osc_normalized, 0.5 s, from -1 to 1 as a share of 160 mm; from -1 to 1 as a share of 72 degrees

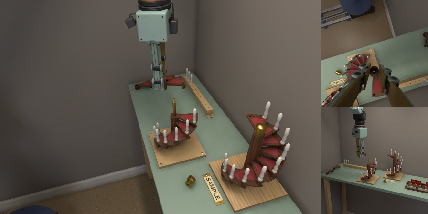R 841 1 250, 0 1 -100, 44 90 1, 27. Base. Camera 696 -617 652, 17 76 -63, 96 -27 -7

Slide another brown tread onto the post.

[0.087, -0.397, 0.064, 0.000, 0.000, 0.000, 1.00, 0.000, 0.000, 0.000]
